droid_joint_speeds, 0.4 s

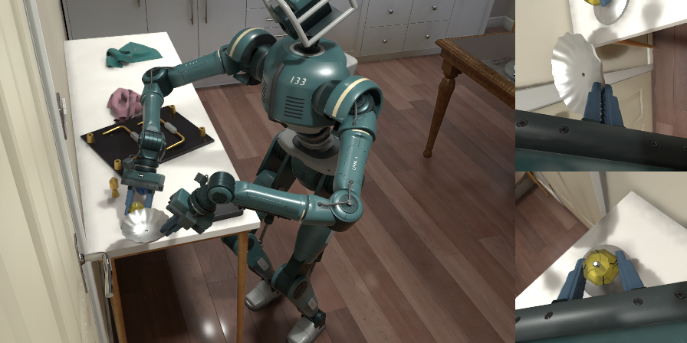R joints 68 36 -82 93 -127 48 30, 587 -82 48, 54 38 -75, 56 -83 -1, 42. L joints 62 35 -57 89 -110 62 -95, 602 100 126, 44 -50 -74, -49 56 -67, 4. Torso joints 376. Base. Camera 1119 964 1066, -55 -58 -60, -75 67 4

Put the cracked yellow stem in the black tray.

[0.21, 0.05, 0.12, 0.16, 0.22, 0.27, -0.03, 0.66, 0.00, 0.00, 0.00, 0.00, 0.00, 0.00, 0.00, 1.00, 0.000, 0.000, 0.000, 0.000]
